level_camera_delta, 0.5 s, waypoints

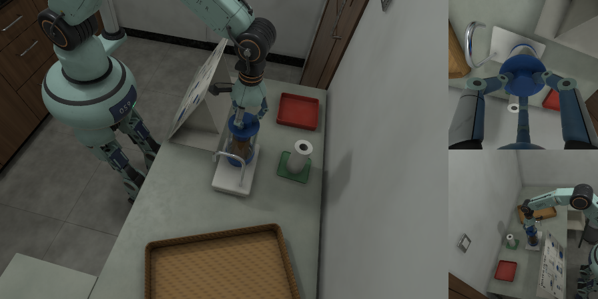R 76 592 510, 0 100 0, 43 0 90, 36, tips 0 -27 145, 22 12 145, -23 14 145. Base. Camera 828, 2 83 56, 100 -3 0

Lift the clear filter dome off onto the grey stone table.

R489347498497498504485t500525488i471484481m529480481 B500500500
